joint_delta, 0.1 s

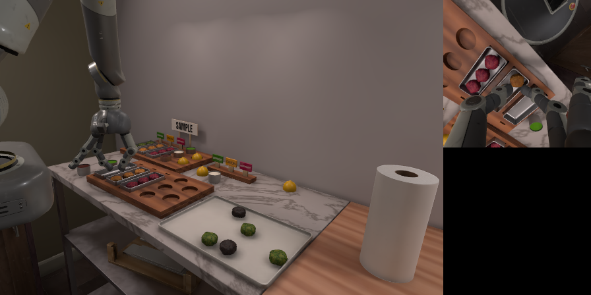R joints 10 27 52 130 -47 44 -84, 383 234 80, 0 0 -100, -78 63 0, 14, tips 0 -20 176, 30 116 164, 0 17 178, -30 124 158. Torso joints 693. Base. Camera 85 -621 392, 63 73 -28, 76 -65 3

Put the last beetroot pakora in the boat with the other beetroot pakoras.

R494505492502493493508501t500499500i500505496m500500500r500501499 B500500500
